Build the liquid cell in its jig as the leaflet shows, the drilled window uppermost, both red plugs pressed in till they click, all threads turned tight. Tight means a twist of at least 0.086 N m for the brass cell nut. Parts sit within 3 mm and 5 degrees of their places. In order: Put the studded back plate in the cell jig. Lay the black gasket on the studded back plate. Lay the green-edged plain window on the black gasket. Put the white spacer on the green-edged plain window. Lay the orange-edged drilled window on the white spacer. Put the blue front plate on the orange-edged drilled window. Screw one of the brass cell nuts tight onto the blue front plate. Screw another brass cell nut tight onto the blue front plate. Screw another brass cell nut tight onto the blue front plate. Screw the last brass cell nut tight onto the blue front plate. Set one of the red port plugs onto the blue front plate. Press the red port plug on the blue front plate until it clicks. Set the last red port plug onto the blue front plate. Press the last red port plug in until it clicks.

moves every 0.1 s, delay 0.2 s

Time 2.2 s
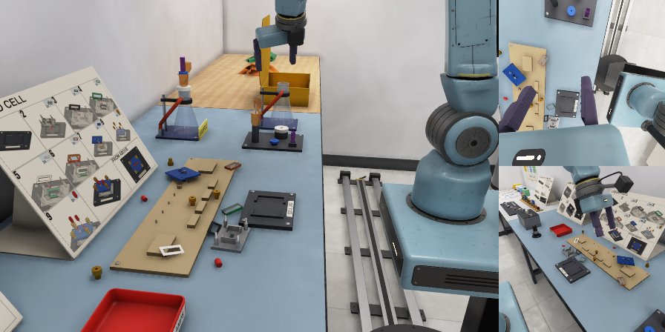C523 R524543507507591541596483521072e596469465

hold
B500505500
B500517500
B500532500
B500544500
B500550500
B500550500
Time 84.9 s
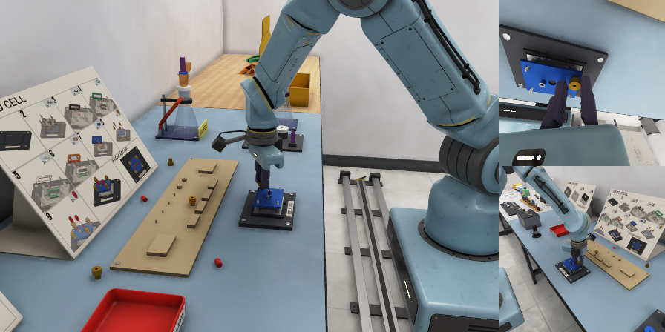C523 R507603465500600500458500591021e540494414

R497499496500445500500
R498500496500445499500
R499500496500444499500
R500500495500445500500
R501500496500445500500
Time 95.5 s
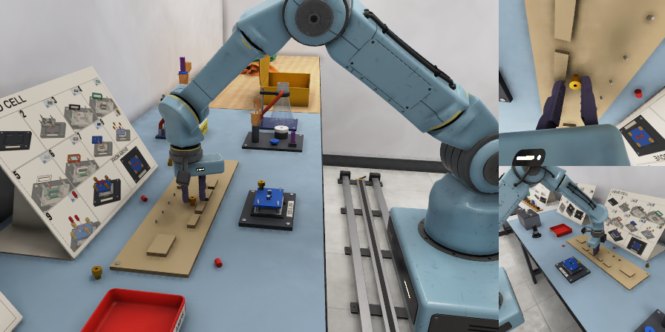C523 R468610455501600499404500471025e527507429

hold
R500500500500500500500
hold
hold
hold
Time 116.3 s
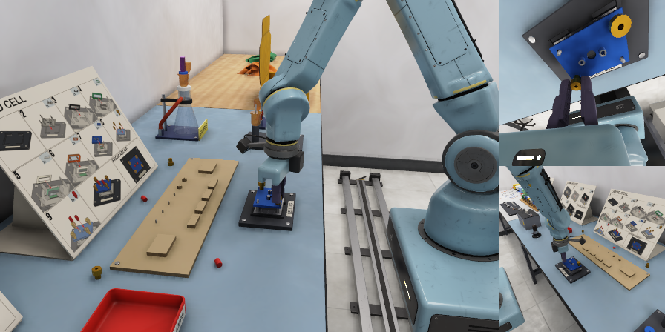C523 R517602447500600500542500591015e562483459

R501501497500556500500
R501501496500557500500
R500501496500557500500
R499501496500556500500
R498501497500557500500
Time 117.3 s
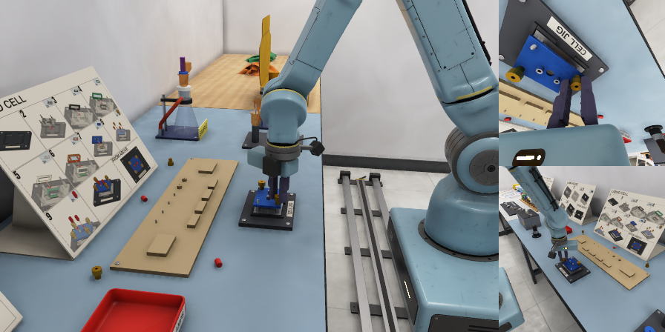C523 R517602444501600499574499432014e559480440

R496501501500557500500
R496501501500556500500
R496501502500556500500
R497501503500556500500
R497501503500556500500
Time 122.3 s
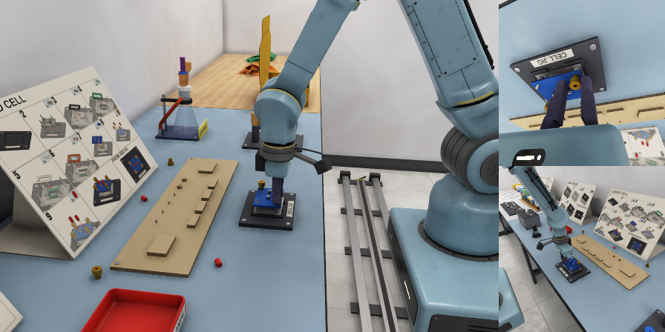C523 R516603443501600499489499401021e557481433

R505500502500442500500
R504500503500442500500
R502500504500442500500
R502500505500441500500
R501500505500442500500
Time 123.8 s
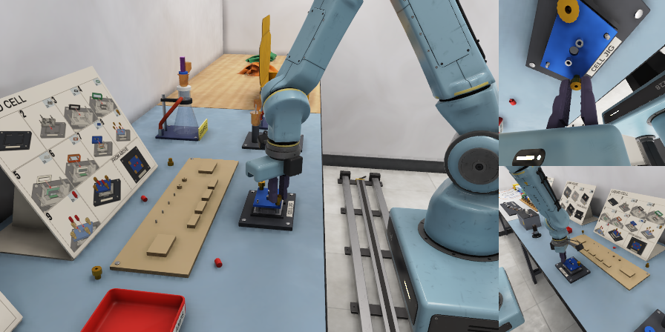C523 R517602446500600500582500557015e562482454

R499501497500552500500
R498501497500557500500
R498501497500559500500
R497501498500559500500
R496501498501559500500
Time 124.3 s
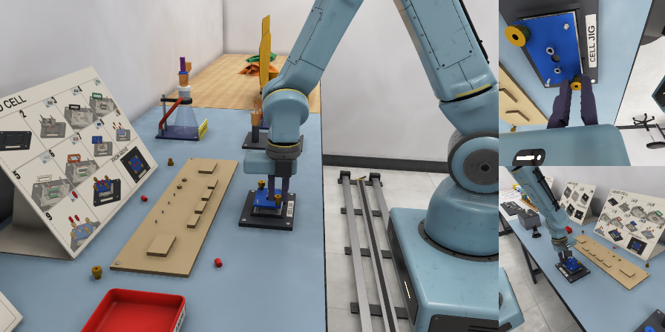C523 R518602445501600499599499484015e560481447

R496501499501558500500
R496501500500558500500
R496501501500558500500
R496501501500558500500
R496501502500558500500e494502479
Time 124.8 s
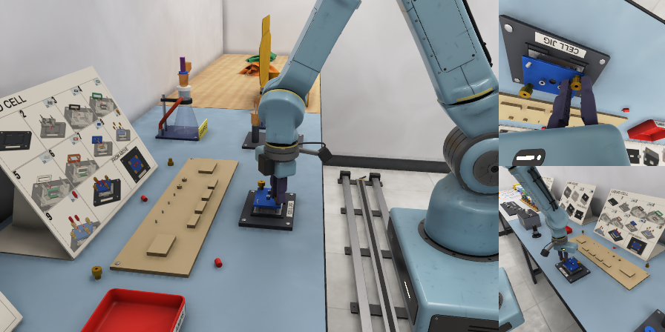C523 R517603443502600499532499405015e558481438

R497501502500559500500e493503479
R497501503500559500500
R498501503500558500500
R499501504500559500500
R500501504500558500500
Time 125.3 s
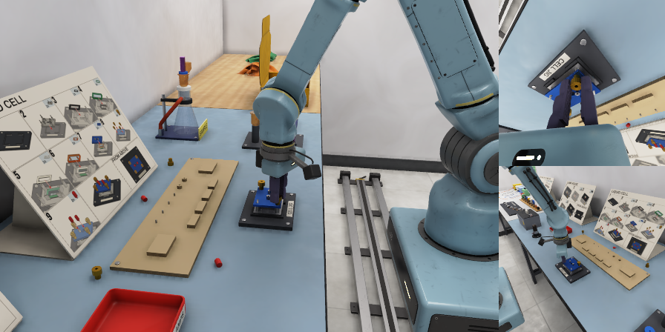C523 R515603444501600499432500427015e556482428

R500501504500558500500
R501501504500558500500
R502501503500558500500
R502501503500558500500
R503501502500558500500
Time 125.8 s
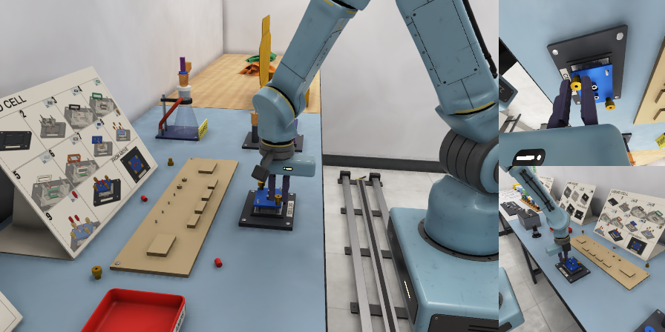C523 R514603446500600500404500527015e553484417

R503501501500557500500
R503501500500557500500
R503501500500559500500
R503501499500559500500
R503501498500555500500
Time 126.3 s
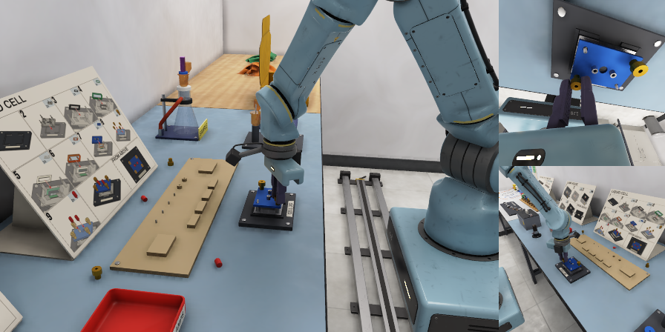C523 R515603447500600501468499595015e550490404

R502501498500546500500
R502501498500533500500
R501501498500518500500
hold
hold
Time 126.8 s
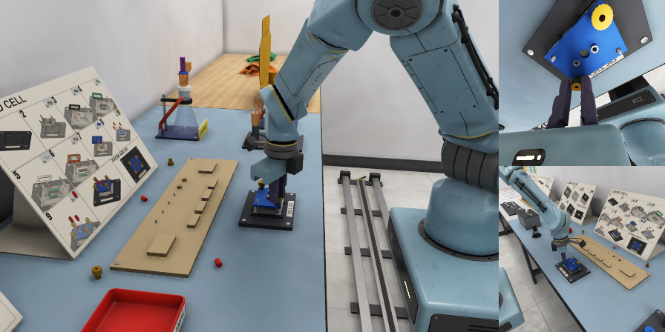C523 R517603447501600501563499577015e546499390

R500501498500509500500
R500501498500518500500
R500501498500514500500
hold
hold
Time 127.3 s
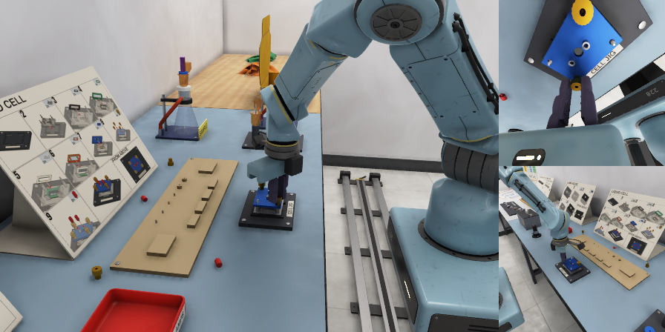C523 R517603447501600502577498564015e545501387

R500501498500500500510
R500501498500499500506
hold
hold
R499499499
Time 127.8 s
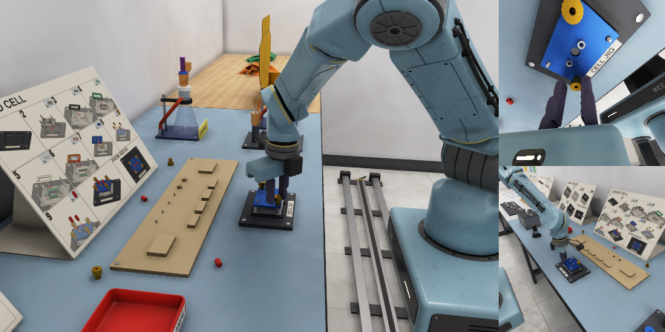C523 R517603447501600502579498561025e545502386

R500495500499500500500
R500489501500498500504
R493487496500485500500
R484489490500471500500
R477493485500459500500
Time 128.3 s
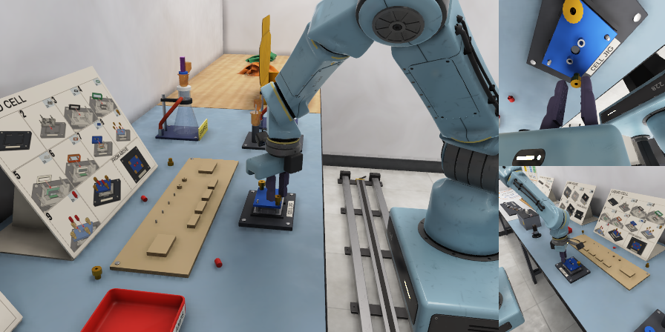C523 R517601447501600502579498561021e547500386

R473497482500453500500
R471499482500450499500
R471500481500449499500
R472501481500449500500
R472501481499449500500
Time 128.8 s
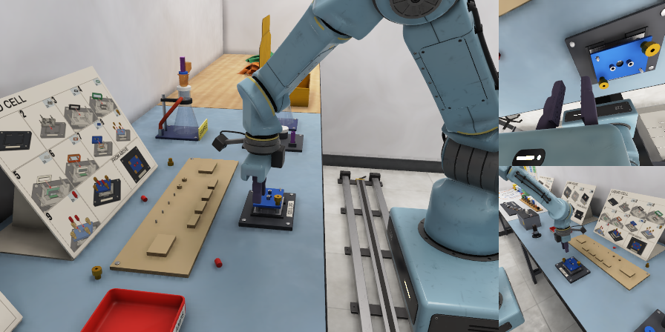C523 R507597440500600502525498597025e550495392

R471501481499450500500
R470501481500450500500
R470502481500449500500
R470503481500449500500
R470503480500449500500
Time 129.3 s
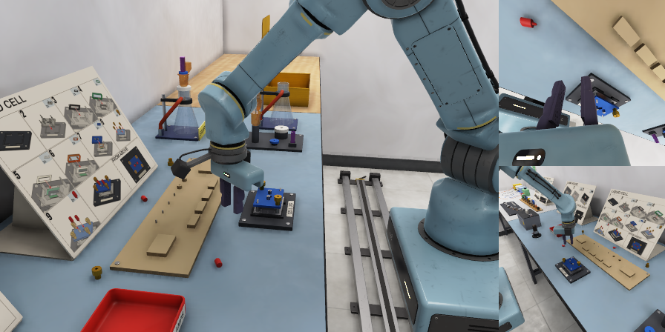C523 R489598428500600501427500568025e547494399

R469503479500449500500
R469503480500449500500
R469503480500449500500
R469504479499449500500
R469504479500449500500
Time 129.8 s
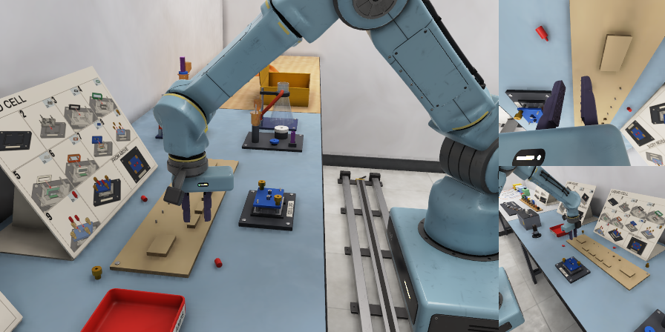C523 R473600417501600500402501479025e538499405

R468504479500449500500
R468505479500449500500
R468506480500449500500
R468506478500450500500
R467507478499451500500
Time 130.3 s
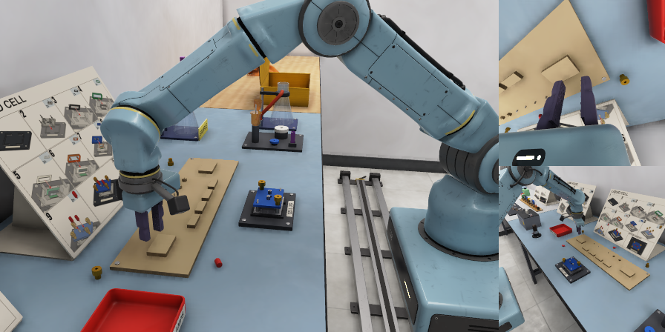C523 R456602405502600499462500407025e527510410

R469509479499453500500
R479511487500468501500
R490512493500484501500
R496508496500493500500
R498505498500497500500
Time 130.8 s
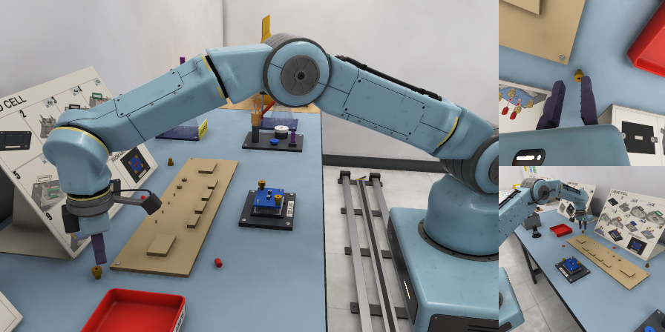C523 R441606395502600499540498408025e516529411

hold
hold
hold
R500506500
R500511500
